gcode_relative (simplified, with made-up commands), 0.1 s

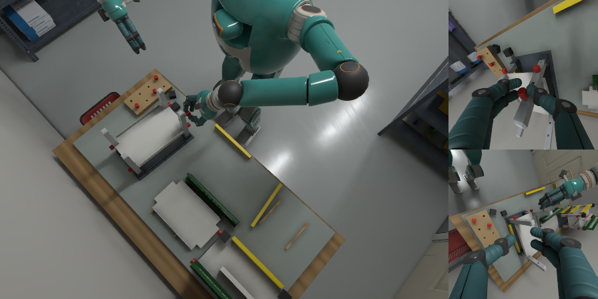R 468 -90 316, 4 60 -80, 28 76 59, 23, tips 0 -21 145, 12 20 147, -12 20 147. L 475 135 179, 26 -51 -82, 47 81 -36, 8, tips 0 13 146, 12 -10 146, -12 -13 147. Base. Camera 736 526 1092, -25 -23 -94, -70 72 1

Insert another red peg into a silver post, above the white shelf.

T1 G91 G1 X0.0 Y0.0 Z0.0 A0.0 B0.0 C0.0 S23.4
T2 G91 G1 X2.4 Y-0.3 Z0.1 A0.0 B0.0 C0.0 S0.0
